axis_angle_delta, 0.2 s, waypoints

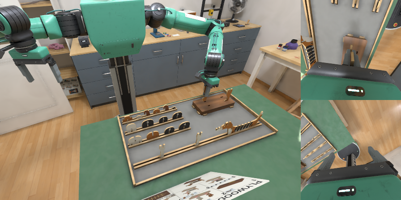R 426 -348 391, -1 0 -100, -39 -92 0, 110. L 477 411 143, 6 -2 -100, -100 0 -6, 6. Base. Camera 1040 -106 687, -74 23 -64, 32 95 -3

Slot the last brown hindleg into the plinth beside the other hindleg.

right position: 0.0 0.0 0.0
left position: -2.1 5.7 -0.8; rotation: 0.46 0.88 0.06 3.6; gripper: 0.0
base: 0.0 0.0 0.0
